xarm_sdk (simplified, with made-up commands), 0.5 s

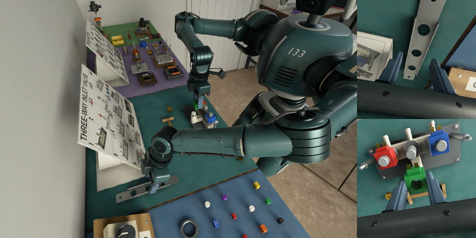R 374 -85 118, 1 0 -100, 4 100 0, 31. L 646 147 40, 34 0 -94, 1 100 0, 48. Base. Camera 636 442 617, -22 -67 -71, -94 34 -3
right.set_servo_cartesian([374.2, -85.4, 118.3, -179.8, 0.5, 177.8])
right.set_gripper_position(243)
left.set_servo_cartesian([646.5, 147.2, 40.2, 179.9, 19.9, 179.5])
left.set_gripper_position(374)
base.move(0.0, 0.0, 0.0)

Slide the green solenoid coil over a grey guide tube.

right.set_servo_cartesian([334.9, -84.9, 121.4, -179.9, -0.1, 179.5])
right.set_gripper_position(197)
left.set_servo_cartesian([646.4, 147.1, 40.3, 179.9, 19.9, 179.5])
